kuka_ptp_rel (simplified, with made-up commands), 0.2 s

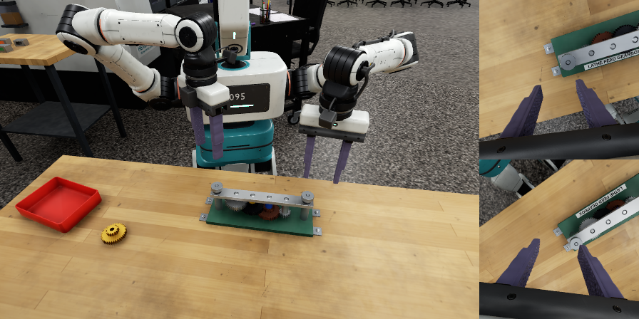R joints 146 24 -113 97 -40 91 -60, 371 -96 186, -1 0 -100, 85 53 -1, 65. L joints 127 33 -105 89 121 -98 -152, 457 165 137, -1 1 -100, -44 -90 0, 57. Torso joints 216. Base. Camera 923 -80 568, -79 8 -61, 12 99 -2

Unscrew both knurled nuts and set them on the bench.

R: PTP_REL {A1 2.68, A2 -1.83, A3 -4.64, A4 -0.25, A5 2.49, A6 -2.71, A7 19.49}
R: GRIP(45.6)
L: PTP_REL {A1 -1.83, A2 -5.33, A3 1.36, A4 -6.13, A5 -0.44, A6 -0.68, A7 -8.28}
L: GRIP(46.3)
